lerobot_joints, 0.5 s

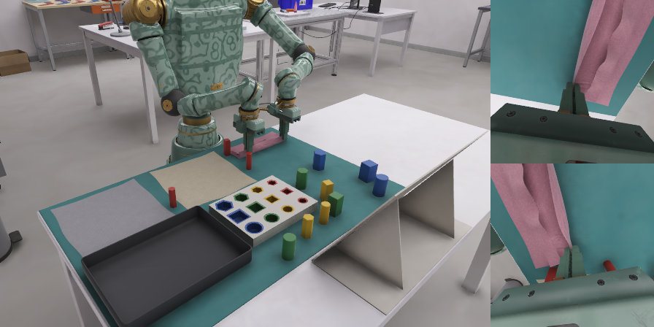R joints 26 -1 -28 94 130 144 62, 438 -87 780, 0 -1 -100, 100 0 0, 2. L joints 57 23 -75 93 88 -108 10, 440 89 780, -1 0 -100, -100 0 1, 2. Torso joints 320. Base. Camera 1281 -857 1367, -65 58 -49, 66 75 1
{"right_j1.pos": 26.5, "right_j2.pos": -1.2, "right_j3.pos": -27.8, "right_j4.pos": 94.0, "right_j5.pos": 130.5, "right_j6.pos": 144.4, "right_j7.pos": 62.2, "right_grip.pos": 2, "left_j1.pos": 56.8, "left_j2.pos": 23.4, "left_j3.pos": -74.6, "left_j4.pos": 93.3, "left_j5.pos": 88.1, "left_j6.pos": -108.5, "left_j7.pos": 10.0, "left_grip.pos": 2, "t1.pos": 319.8, "forward.pos": 0.0, "left.pos": 0.0, "turn_left.pos": 0.0}

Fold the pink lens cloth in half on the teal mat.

{"right_j1.pos": 33.7, "right_j2.pos": 8.1, "right_j3.pos": -38.2, "right_j4.pos": 103.3, "right_j5.pos": 131.4, "right_j6.pos": 162.6, "right_j7.pos": 61.9, "right_grip.pos": 0, "left_j1.pos": 60.8, "left_j2.pos": 26.1, "left_j3.pos": -74.4, "left_j4.pos": 103.0, "left_j5.pos": 96.9, "left_j6.pos": -116.4, "left_j7.pos": 20.0, "left_grip.pos": 5, "t1.pos": 320.3, "forward.pos": 0.0, "left.pos": 0.0, "turn_left.pos": 0.0}
